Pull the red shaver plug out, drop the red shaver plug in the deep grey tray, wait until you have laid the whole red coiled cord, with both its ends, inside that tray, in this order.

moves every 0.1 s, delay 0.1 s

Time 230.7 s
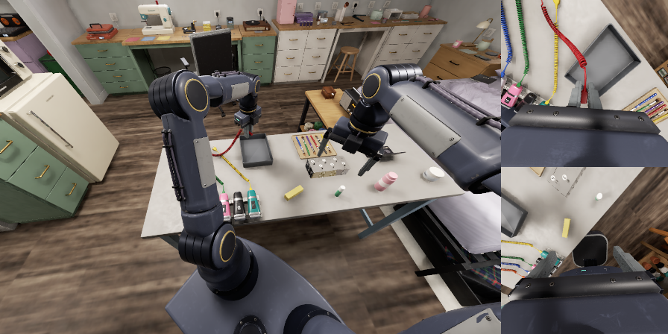C552 R565599330500600500580500440110e575541252 L497633399500600499568501574011e463549330

L526525533501480500500
L524534523501481500500
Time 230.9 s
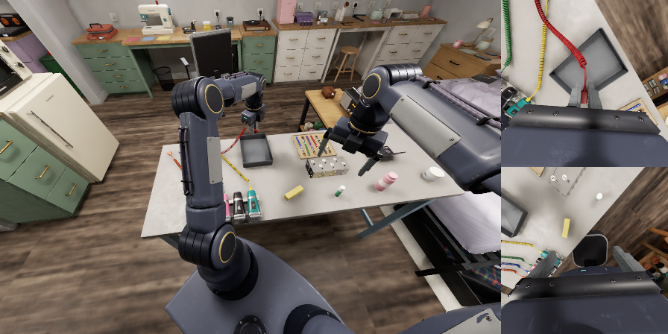C552 R564600330500600500580500440110e575541252 L503637407499600499556501583011e469555338

L522540516501482500500
L518541510501483500500
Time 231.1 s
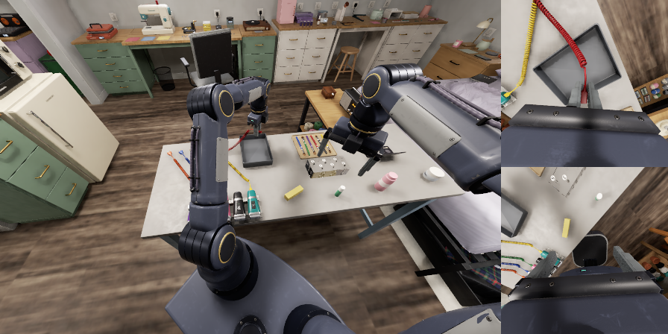C552 R564599330500600500580500440110e575541252 L507645412499600499544501590011e475561343

L513537506501486500500
L508532502501490500500
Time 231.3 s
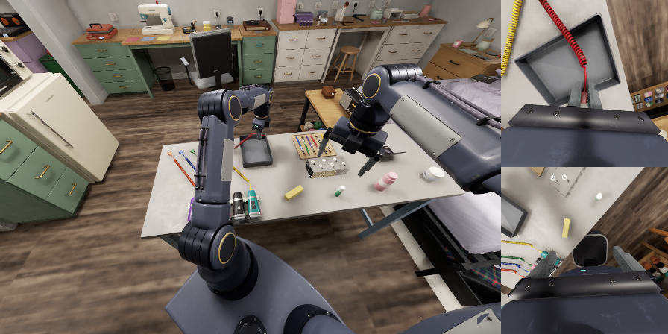C552 R564599330500600500580500440110e575541252 L511653414499600499534501594011e479566347

L503528500501494500500
L500524499501496499500
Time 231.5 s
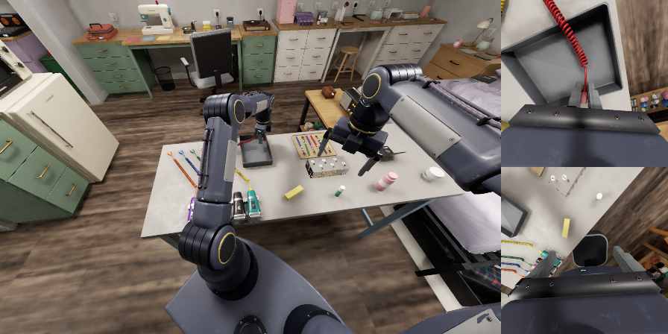C552 R564599330500600500580500440110e575541252 L512660415499600500527501596011e481570349

L500520499501497499500e499510506
L500511499e499507504
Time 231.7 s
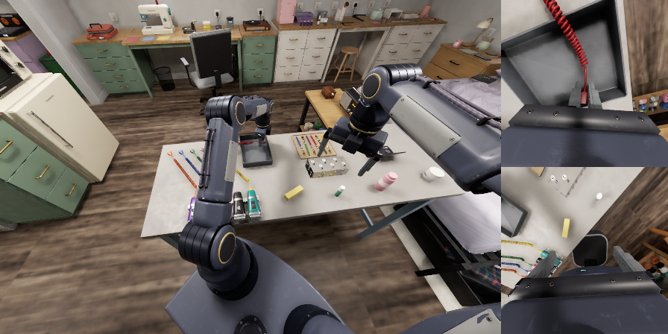C552 R564599330500600500580500440110e575541252 L512665415500600500525500597011e482572350

Le500504503
hold
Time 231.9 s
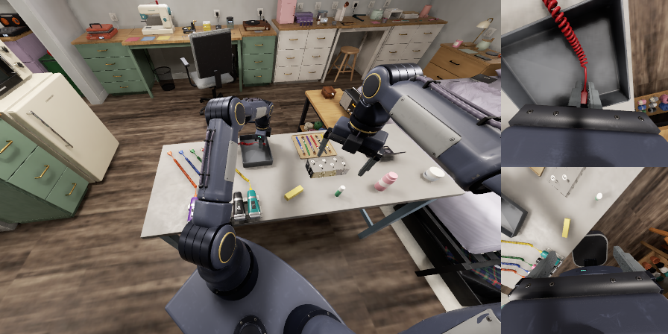C552 R564599330500600500580500440110e575541252 L512667415500600500524500597011e481573351

hold
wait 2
L500499498500500500527
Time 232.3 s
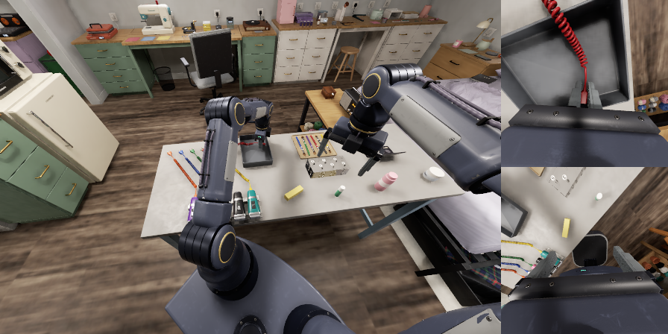C552 R564599330500600500580500440110e575541252 L512667415500600500524500597011e481573351

hold
hold
hold
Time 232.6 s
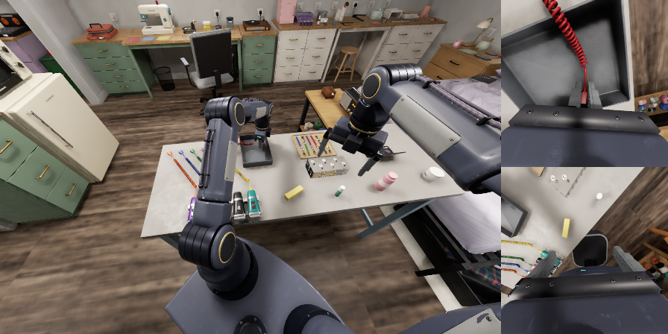C552 R564599330500600500580500440110e575541252 L512667415500600500524500597012e481573351

hold
hold
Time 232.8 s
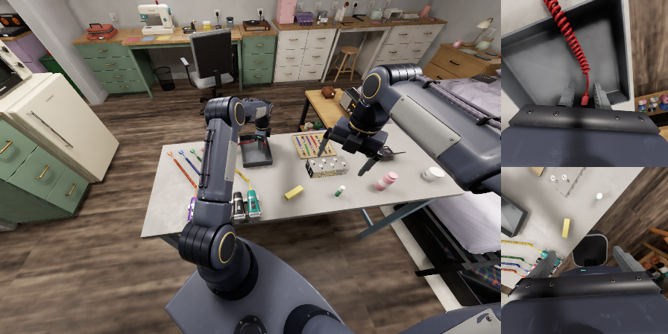C552 R564599330500600500580500440110e575541252 L512667415500600500524500597038e481573351

hold
hold
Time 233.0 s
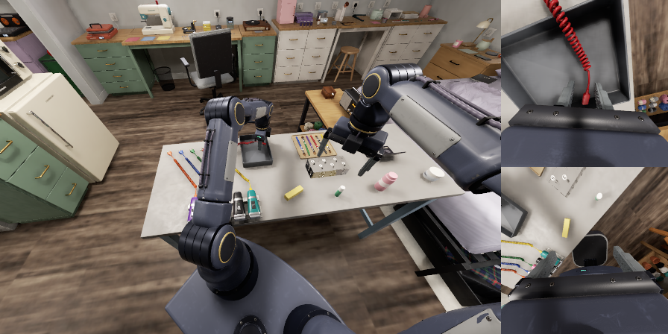C552 R564599330500600500580500440110e575541252 L512667415500600500524500597038e481573351

hold
hold
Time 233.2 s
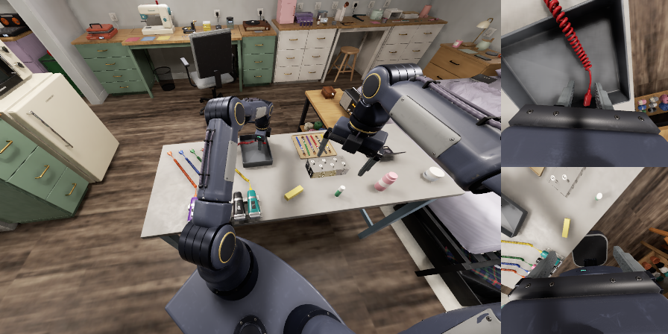C552 R564599330500600500580500440110e575541252 L512667415500600500524500597038e481573351

hold
hold
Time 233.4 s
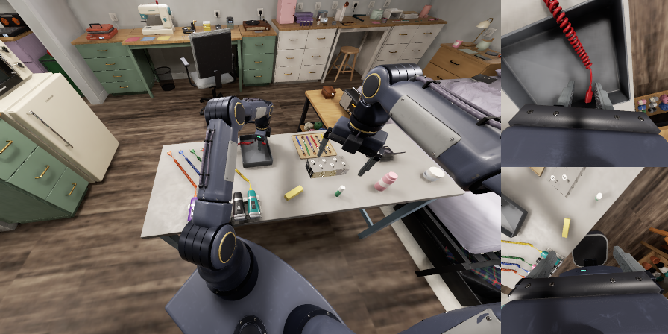C552 R564599330500600500580500440110e575541252 L512667415500600500524500597038e481573351

hold
hold
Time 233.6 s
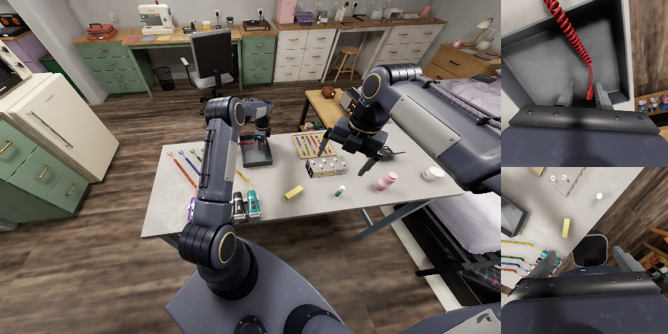C552 R564599330500600500580500440110e575541252 L512667415500600500524500597038e481573351

L500488499
L500475499
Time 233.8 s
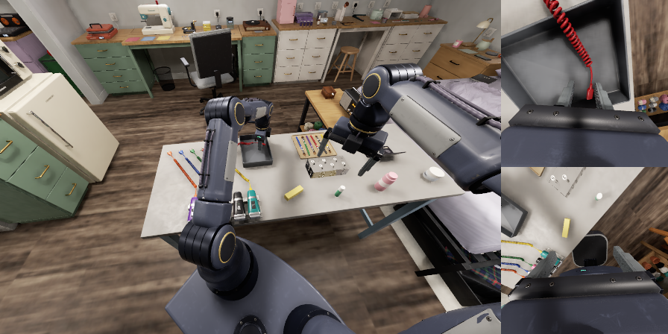C552 R564599330500600500580500440110e575541252 L512667414500600500524500597038e481573351

L499460499
L494455498500500501500
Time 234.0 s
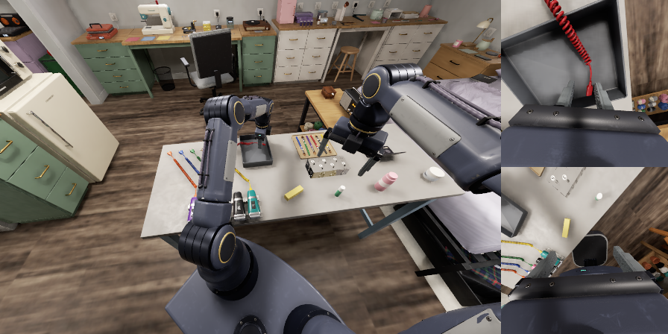C552 R564599330500600500580500440110e575541252 L512663415500600500524500597038e481571350

L478462496501501503500
L460475494502503506500
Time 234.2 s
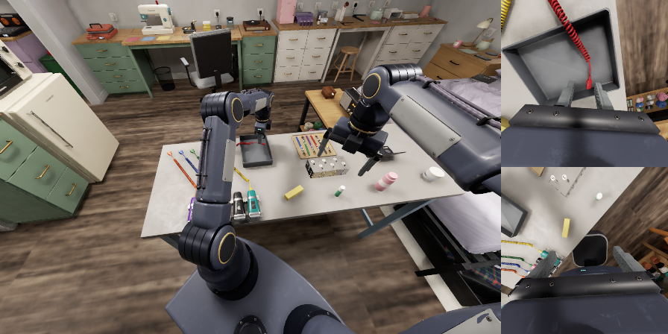C552 R564599330500600500580500440110e575541252 L511654414500600500524500597038e480567348

L448488492502504507500
L444495492502504507500
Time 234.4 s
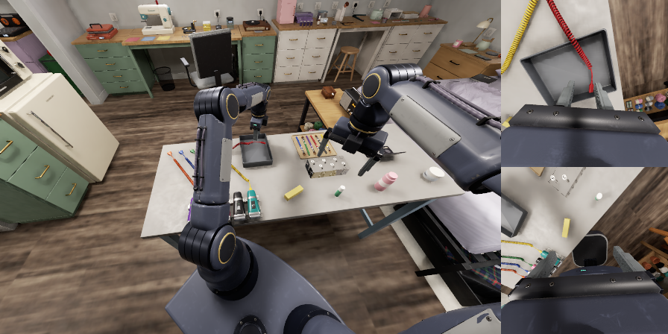C552 R564599330500600500580500440110e575541252 L503648414496600502526499597038e476563345

L443499492502504507500
L444499492503504508500
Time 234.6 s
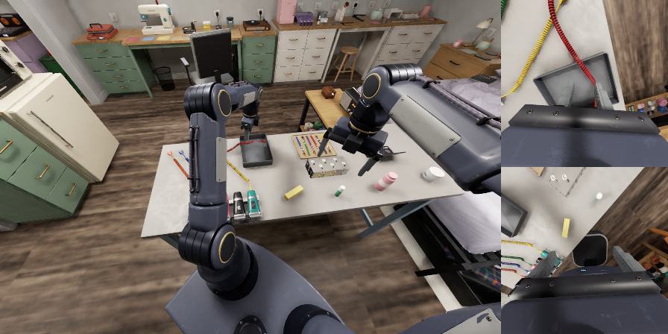C552 R564599330500600500580500440110e575541252 L492647412491600504529499596038e472559342

L444499492503503508500e480490489
L445499492502503507500
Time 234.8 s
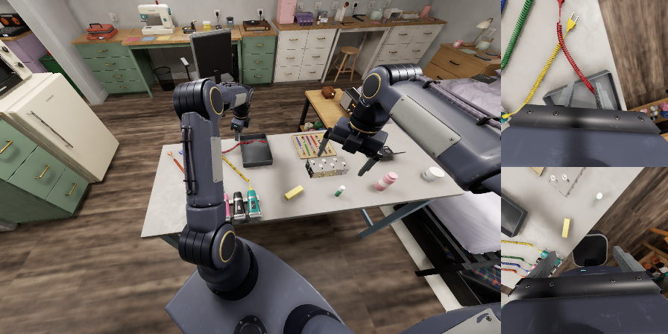C552 R564599330500600500580500440110e575541252 L480647411486599506532499595038e468556339

L443502492502504507500
L447506492503504508500
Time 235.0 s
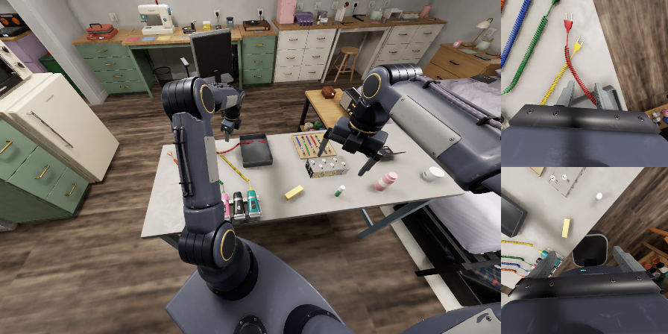C552 R564599330500600500580500440110e575541252 L468647409481598508534499594038e464554336

L450513492503503508500
L456518494502503507500
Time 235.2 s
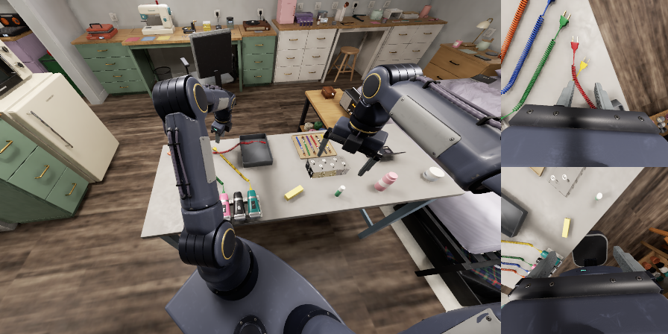C552 R564599330500600500580500440110e575541252 L457649408476597510537499593038e461553334

L466518495502503505500
L477513496502502504500
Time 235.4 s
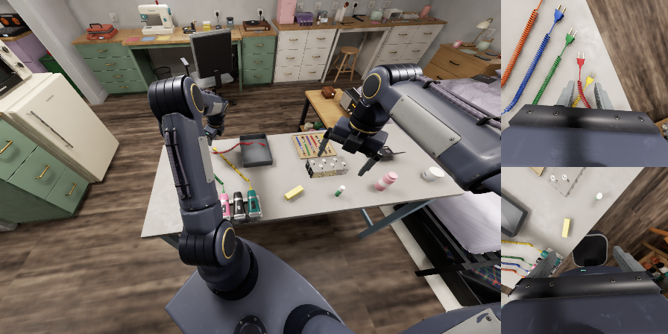C552 R565599330500600500580500440110e575541252 L448653407472595512539500592038e459553334

L488506497501501502500
hold
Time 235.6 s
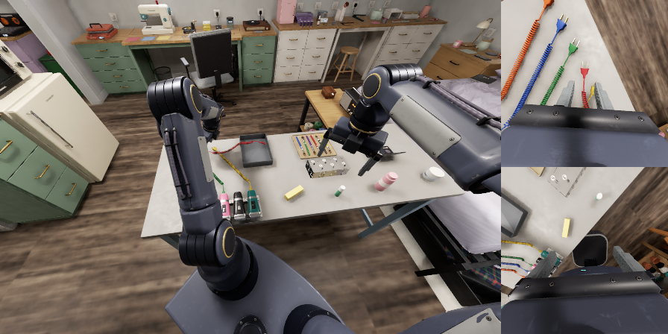C552 R565599330500600500580500440110e575541252 L443656406469594514540500591038e458554334

hold
L501499499
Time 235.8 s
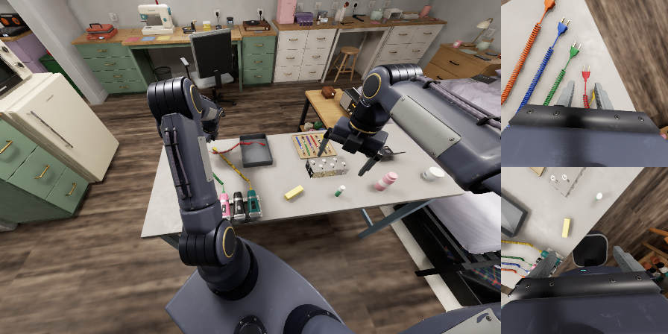C552 R565599330500600500580500440110e575541252 L441657406469594514541500591038e458554335

hold
hold
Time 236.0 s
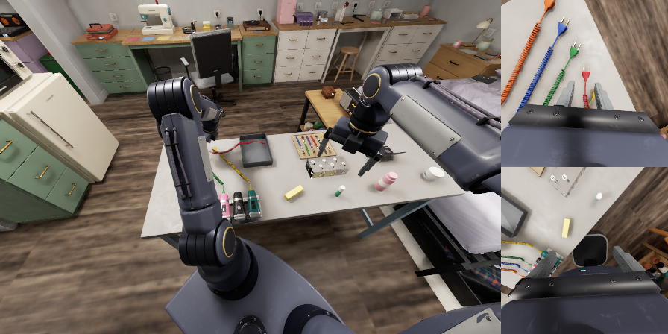C552 R565599330500600500580500440110e575541252 L442657406469594514541500591038e458554335

hold
hold
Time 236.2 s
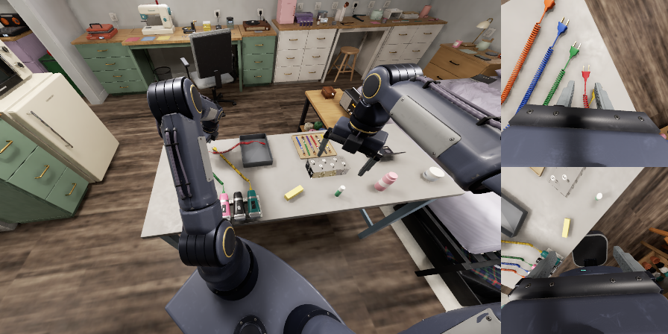C552 R565599330500600500580500440110e575541252 L442657406469594514541500591038e458554335

hold
hold
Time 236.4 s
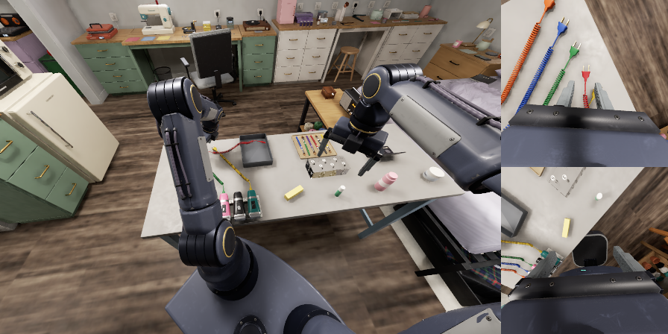C552 R565599330500600500580500440110e575541252 L442657406469594514541500591038e458554335

hold
hold
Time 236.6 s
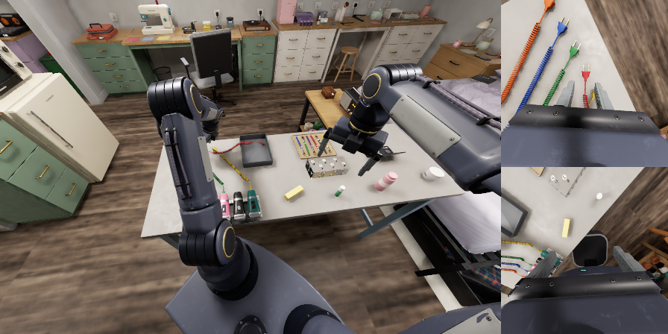C552 R565599330500600500580500440110e575541252 L442657406469594514541500591038e458554335

hold
hold
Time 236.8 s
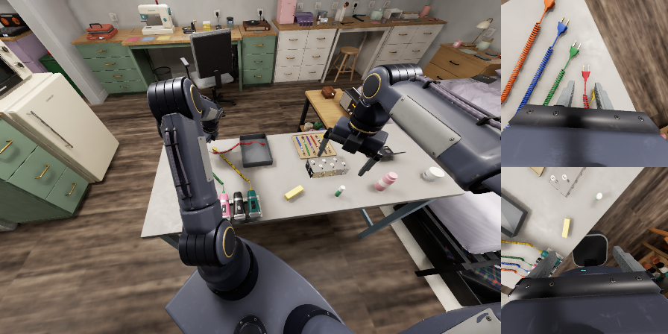C552 R565599330500600500580500440110e575541252 L442657406469594514541500591038e458554335

hold
hold
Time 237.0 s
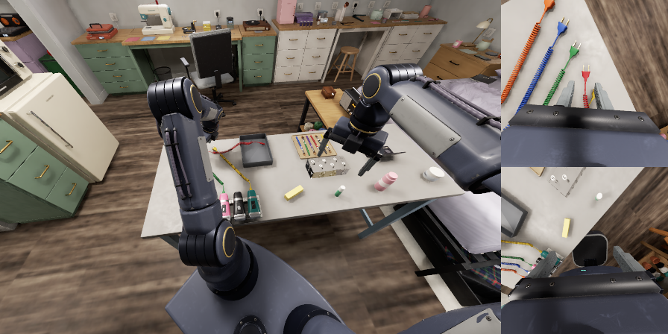C552 R565599330500600500580500440110e575541252 L442657406469594514541500591038e458554335

hold
hold
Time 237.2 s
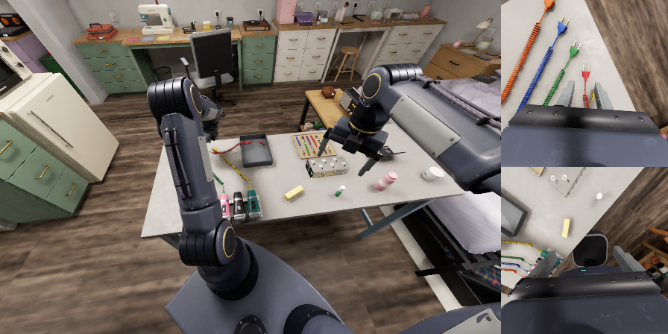C552 R565599330500600500580500440110e575541252 L442657406469594514541500591038e458554335

hold
hold
